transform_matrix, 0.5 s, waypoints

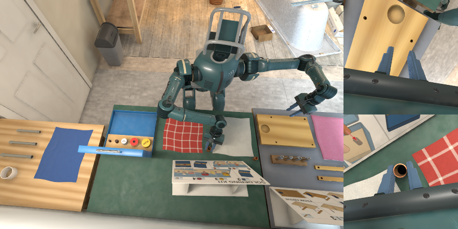R 505 -124 872, 44 -23 -87, -45 -89 0, 24. L 385 374 990, 1 -26 -96, -100 -2 -1, 30. Base. Camera 756 -372 1899, -45 5 -89, 13 99 -1
right matrix: 0.772 -0.454 0.444 0.505 -0.392 -0.891 -0.230 -0.124 0.500 0.003 -0.866 0.872; gripper: 0.024
left matrix: 0.013 -1.000 0.013 0.385 -0.965 -0.016 -0.263 0.374 0.263 -0.010 -0.965 0.990; gripper: 0.030
base: 0.000 0.000 0.000

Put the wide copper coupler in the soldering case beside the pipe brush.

right matrix: 0.773 -0.455 0.442 0.505 -0.392 -0.891 -0.230 -0.124 0.498 0.004 -0.867 0.912; gripper: 0.018
left matrix: 0.013 -1.000 0.014 0.385 -0.965 -0.016 -0.263 0.374 0.263 -0.010 -0.965 0.990
